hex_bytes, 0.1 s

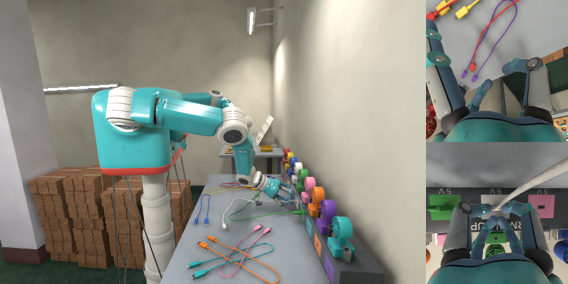R 306 414 832, 87 50 -7, 41 -62 67, 14, tips 0 -19 120, 18 0 121, 0 8 116, -6 0 116. L 164 346 1186, 0 100 0, -100 0 -9, 26, tips 0 20 111, 96 0 108, 0 -20 111, -96 0 109. Base. Camera 465, -1 19 98, 100 5 0

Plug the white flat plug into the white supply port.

800800800800800800DAD800800800800800800800800800800800800800800800800800800CAE800800800800800800800800800800800800800800800
